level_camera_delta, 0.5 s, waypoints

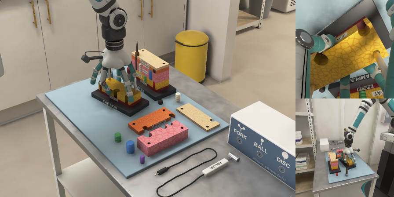R -108 731 1206, 0 100 -2, 66 1 75, 57, tips 0 -37 147, 89 -29 145, 22 30 146, -21 29 146, -99 -32 140. Base. Camera 793, 0 54 84, 100 0 0

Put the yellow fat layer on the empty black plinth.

R500500500500500500507t500495500i501500500m503504500r497504500l500500500 B500500500
